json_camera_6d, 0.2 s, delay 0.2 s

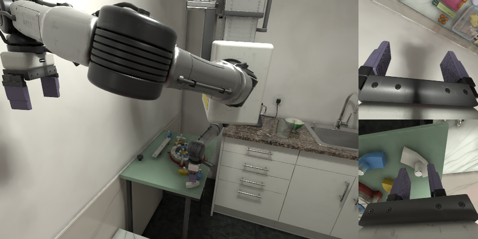R 78 315 1108, -6 93 37, -25 34 -91, 34. L -335 -52 480, -6 93 36, -3 36 -93, 94. Base. Camera 1572, 6 -93 -36
{"right": {"position": [0.078, 0.315, 1.108], "rotation": [0.965, 0.146, -0.216, -0.254, 0.341, -0.905], "gripper": 0.034}, "left": {"position": [-0.335, -0.052, 0.480], "rotation": [0.998, 0.066, -0.008, -0.031, 0.361, -0.932], "gripper": 0.094}, "base": [0.000, 0.000, 0.000]}

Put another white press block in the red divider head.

{"right": {"position": [0.076, 0.335, 1.116], "rotation": [0.966, 0.139, -0.219, -0.254, 0.339, -0.906], "gripper": 0.000}, "left": {"position": [-0.336, -0.052, 0.480], "rotation": [0.998, 0.066, -0.008, -0.031, 0.362, -0.932], "gripper": 0.094}, "base": [0.000, 0.000, 0.000]}
